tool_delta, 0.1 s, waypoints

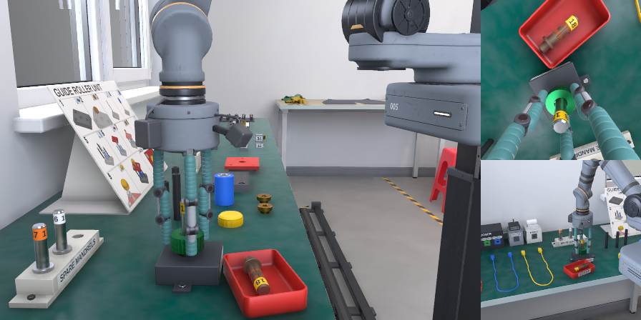R -79 246 598, 1 100 0, 29 0 -96, 48. Base. Camera 1082, 0 21 98, 100 0 0

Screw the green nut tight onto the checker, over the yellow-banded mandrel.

R500500501501499574490 B500500500
